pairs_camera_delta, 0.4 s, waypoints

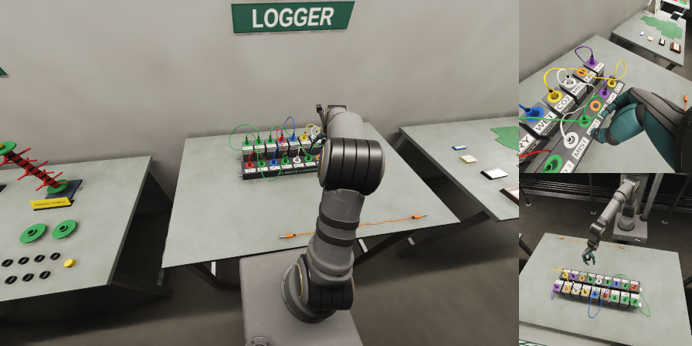R 250 -129 754, -42 27 87, 91 7 42, 14, tips 13 21 104, 13 58 105, 6 37 62. Base. Camera 1544, 0 -64 -77

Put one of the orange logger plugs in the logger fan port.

position x=-33 y=+84 z=-44 rotation rx=-20.9 ry=+7.2 rz=+19.0 thumb thumb_x=+0 thumb_y=+0 thumb_z=+0 index index_x=+0 index_y=+1 index_z=+0 middle middle_x=+0 middle_y=+0 middle_z=+0 | base forward=+0 left=+0 turn_left=+0.0
